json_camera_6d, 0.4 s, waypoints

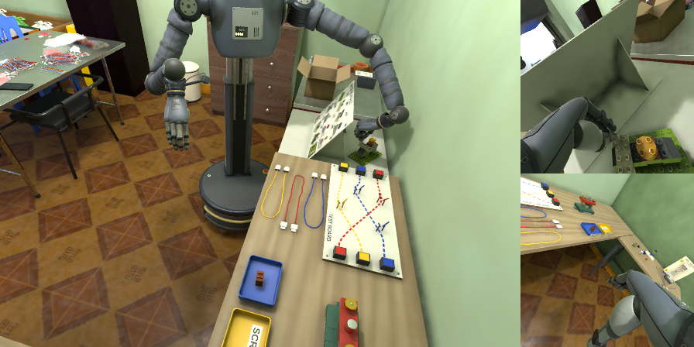R -263 -128 990, -7 74 67, 18 67 -72, 96, tips 15 -12 123, 21 106 124, 4 106 125, -13 107 122, -28 104 102. L 479 -172 1337, -2 63 78, 80 48 -36, 0, tips 15 -40 125, 24 -51 126, 6 -51 126, -10 -40 66, -21 -39 60. Base. Camera 845, 7 -74 -67
{"right": {"position": [-0.263, -0.128, 0.990], "rotation": [0.981, -0.072, 0.178, 0.180, 0.667, -0.723], "gripper": 0.096, "thumb": [0.015, -0.012, 0.123], "index": [0.021, 0.106, 0.124], "middle": [0.004, 0.106, 0.125], "ring": [-0.013, 0.107, 0.122], "little": [-0.028, 0.104, 0.102]}, "left": {"position": [0.479, -0.172, 1.337], "rotation": [0.597, -0.615, 0.515, 0.802, 0.476, -0.360], "gripper": 0.000, "thumb": [0.015, -0.040, 0.125], "index": [0.024, -0.051, 0.126], "middle": [0.006, -0.051, 0.126], "ring": [-0.010, -0.040, 0.066], "little": [-0.021, -0.039, 0.060]}, "base": [0.000, 0.000, 0.000]}

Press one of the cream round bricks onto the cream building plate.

{"right": {"position": [-0.263, -0.128, 0.990], "rotation": [0.981, -0.072, 0.178, 0.180, 0.667, -0.723], "gripper": 0.096, "thumb": [0.015, -0.012, 0.123], "index": [0.021, 0.106, 0.124], "middle": [0.004, 0.106, 0.125], "ring": [-0.013, 0.107, 0.122], "little": [-0.028, 0.104, 0.102]}, "left": {"position": [0.479, -0.166, 1.341], "rotation": [0.597, -0.615, 0.515, 0.802, 0.476, -0.361], "gripper": 0.001, "thumb": [0.016, -0.052, 0.120], "index": [0.022, -0.044, 0.123], "middle": [0.005, -0.043, 0.122], "ring": [-0.010, -0.040, 0.063], "little": [-0.020, -0.039, 0.056]}, "base": [0.000, 0.000, 0.000]}
